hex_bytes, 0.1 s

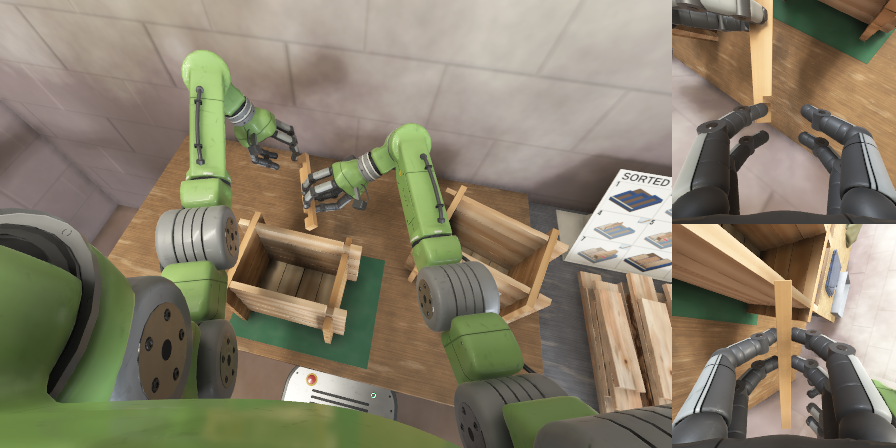R -58 607 409, -80 59 -12, -58 -81 -7, 8, tips 19 -11 146, 18 13 146, -18 12 146, -18 -12 146. L -132 583 526, 41 91 8, -89 41 -17, 36, tips 18 26 146, 18 -26 147, -18 -26 147, -18 26 146. Base. Head 13 60. Camera 845, 0 87 49, 100 0 0

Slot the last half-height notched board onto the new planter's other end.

8FD7FF7DD92F7A485BFFF80080080080080080080080080080080080084C8547B57C580E808B61800800800800800800800800800800800800800800800800800
